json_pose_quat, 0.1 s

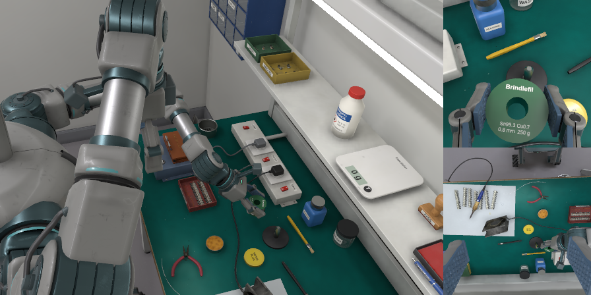R 259 -179 1352, 0 0 -100, 0 100 0, 96. L 605 -34 891, 68 -30 -67, -41 -91 -1, 54. Base. Camera 172 -656 1812, 31 66 -69, 93 -36 8
{"right": {"position": [0.259, -0.179, 1.352], "rotation": [0.001, 0.000, -1.000, -0.001], "gripper": 0.096}, "left": {"position": [0.605, -0.034, 0.891], "rotation": [0.082, 0.894, -0.194, 0.396], "gripper": 0.054}, "base": [0.000, 0.000, 0.000]}

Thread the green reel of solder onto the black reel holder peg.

{"right": {"position": [0.258, -0.180, 1.353]}, "left": {"position": [0.604, -0.048, 0.864], "rotation": [0.083, 0.893, -0.193, 0.398], "gripper": 0.045}}
